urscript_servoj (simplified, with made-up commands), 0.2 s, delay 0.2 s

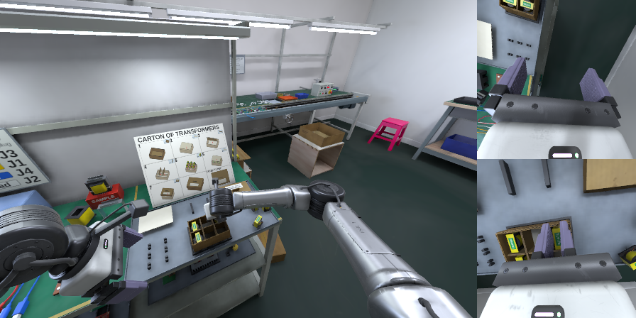R joints 71 50 -77 106 -131 83 75, 589 -282 74, 48 -16 -86, -32 -95 0, 15. L joints 90 24 -72 100 -79 85 -26, 485 -9 253, -4 -41 -91, -97 24 -6, 94. Torso joints 382. Base. Camera 224 -61 610, 61 -57 -55, -69 -73 0
right: servoj([1.2442, 0.8711, -1.3457, 1.8479, -2.2845, 1.4519, 1.3028])
right: rq_move(213)
left: servoj([1.5702, 0.4104, -1.2496, 1.7540, -1.3802, 1.4801, -0.4586])
left: rq_move(0)
set_torso([0.382])
set_base([0.000, 0.000, 0.0000])

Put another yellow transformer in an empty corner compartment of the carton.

right: servoj([1.2532, 0.8693, -1.3408, 1.8485, -2.2759, 1.4618, 1.2991])
right: rq_move(173)
set_base([0.000, 0.000, -0.0001])
